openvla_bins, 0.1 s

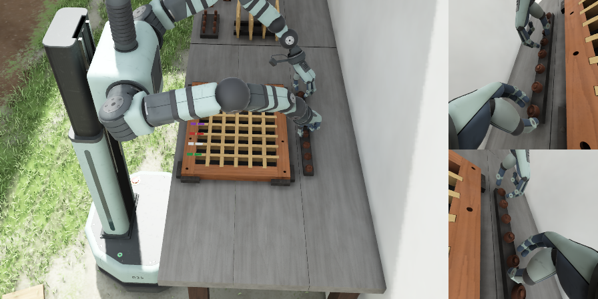R 279 -63 1540, -1 65 76, 79 -47 40, 32, tips 12 17 104, 20 62 106, 5 62 105, -9 34 55. L 286 -216 1672, -1 65 76, -74 -52 43, 32, tips 12 -17 104, 20 -62 105, 5 -62 105, -8 -34 55. Base. Camera 1160, 1 -65 -76

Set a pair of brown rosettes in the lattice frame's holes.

128 129 129 128 128 128 103 128 128 128 128 128 128 128 128 128 128 128 128 128 129 130 128 128 128 101 128 128 128 128 128 128 128 128 128 128 128 128 128 128 128
